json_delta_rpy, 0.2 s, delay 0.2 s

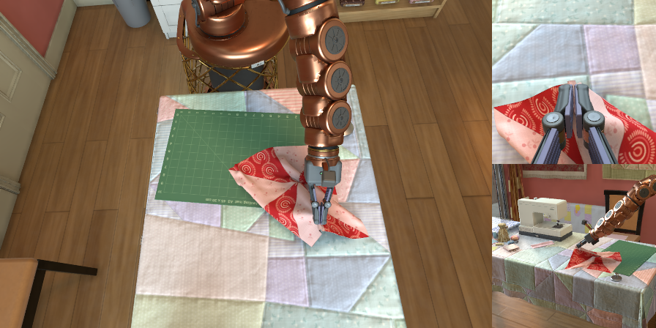R 731 237 104, 77 -4 -64, -6 -100 -1, 1. Camera 890 116 759, -41 -6 -91, 2 100 -7

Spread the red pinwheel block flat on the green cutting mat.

{"arm": {"position": {"x": -0.7, "y": 1.4, "z": 2.2}, "grip": 0.00}}
